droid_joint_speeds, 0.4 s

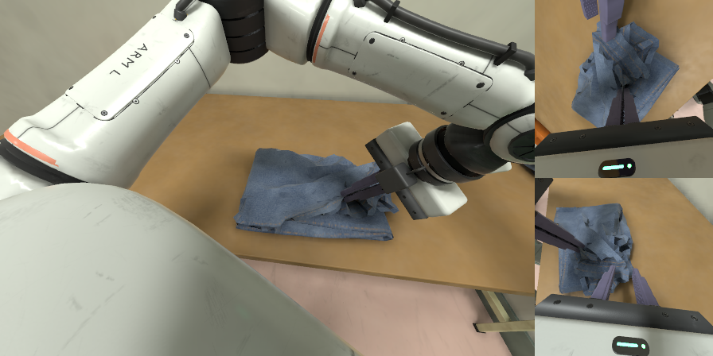R joints 86 27 -78 66 121 -75 -61, 561 -17 885, -8 70 -71, 99 11 0, 40. L joints 115 1 -104 92 102 -99 58, 428 33 873, 19 38 -91, -41 -81 -42, 3. Torso joints 217. Base. Head 35 48. Camera 135 45 1184, 55 38 -74, 57 -82 0

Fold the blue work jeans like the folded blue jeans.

[0.03, 0.10, 0.06, 0.02, 0.03, -0.08, -0.01, 0.69, 0.07, 0.04, 0.07, 0.03, 0.04, -0.07, -0.05, 1.00, 0.000, 0.000, 0.000, 0.000, 0.00, 0.00]
